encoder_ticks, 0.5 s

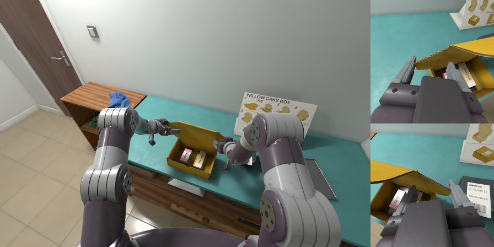R joints 1 21 39 104 -8 -38 2, 564 -177 988, 81 8 -59, 10 -100 1, 76. L joints 4 56 1 87 -81 -39 45, 660 92 987, 57 -58 -58, -71 -70 0, 76. Torso joints 748. Base. Camera 27 2 1629, 72 2 -69, 3 -100 0
2058,2285,2491,3230,1954,1614,2074,76,2093,2686,2059,3039,1121,1609,2563,76,748,0,0,2048

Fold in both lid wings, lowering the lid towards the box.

1904,2296,2429,3240,2442,1701,1875,75,2003,2562,2129,3154,1436,1777,2428,75,748,0,0,2048
